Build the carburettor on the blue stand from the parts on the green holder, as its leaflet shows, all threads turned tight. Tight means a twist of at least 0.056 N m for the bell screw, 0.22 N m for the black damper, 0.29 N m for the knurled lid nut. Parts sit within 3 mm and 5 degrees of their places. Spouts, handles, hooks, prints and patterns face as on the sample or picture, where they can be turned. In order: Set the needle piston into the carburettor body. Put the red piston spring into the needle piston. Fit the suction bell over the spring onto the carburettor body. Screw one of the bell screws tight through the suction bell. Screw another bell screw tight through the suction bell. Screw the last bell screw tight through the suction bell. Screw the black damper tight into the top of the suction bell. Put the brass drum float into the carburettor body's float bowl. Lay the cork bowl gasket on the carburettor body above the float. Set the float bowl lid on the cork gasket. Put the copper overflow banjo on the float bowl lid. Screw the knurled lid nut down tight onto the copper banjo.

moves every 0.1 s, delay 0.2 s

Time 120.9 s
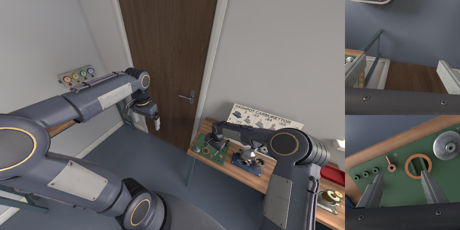C543 R566680354500600500431500573056e585574294 L474607346500600500410500544110e438542276

R497503501
hold
hold
R501499499
hold
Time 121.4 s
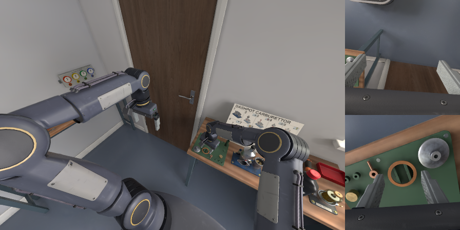C543 R563682356500600501430500571056e583576296 L474607346500600500410500544110e438542276

R502499499
hold
hold
R500499499
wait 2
R500503499
R500507500
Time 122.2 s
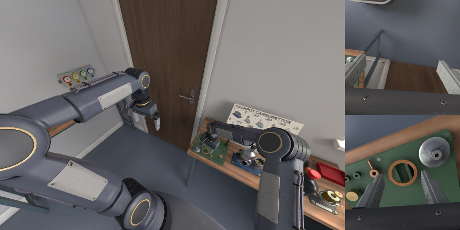C543 R563682356500600501430500571056e583576296 L474607346500600500410500544110e438542276

R500509500
R500508499
R500505498
hold
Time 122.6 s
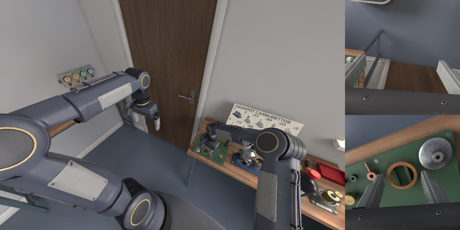C543 R563686356500600501430500571056e583578298 L474607346500600500410500544110e438542276

hold
R501499499500500500490
hold
hold
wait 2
